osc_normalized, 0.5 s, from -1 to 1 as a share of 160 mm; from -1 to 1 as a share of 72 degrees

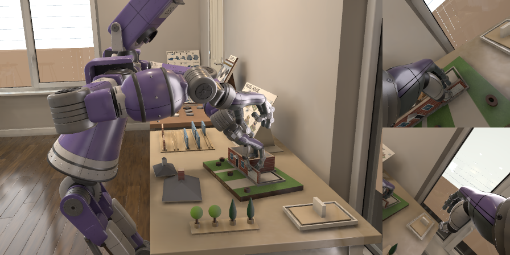R 420 -409 316, 40 14 -91, 85 31 43, 34, tips 15 22 124, 24 71 126, 6 71 126, -10 40 66. L 503 -72 69, 5 2 -100, -99 -16 -5, 12, tips 15 -33 124, 23 -60 125, 6 -61 125, -10 -40 63. Base. Camera 150 -1354 592, 10 96 -27, 99 -11 -2

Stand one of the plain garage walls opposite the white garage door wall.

[0.000, 0.000, 0.000, 0.000, 0.000, 0.000, 0.29, 0.000, 0.000, 0.000, 0.000, 0.000, 0.000, 0.000, 0.000, 0.000, 0.000, 0.000, 0.000, 0.000, 0.001, 0.229, 0.000, 0.000, 0.000, 0.74, 0.000, 0.000, 0.000, 0.000, 0.000, 0.000, 0.000, 0.000, 0.000, 0.000, -0.004, 0.007, 0.000, 0.000, 0.000]
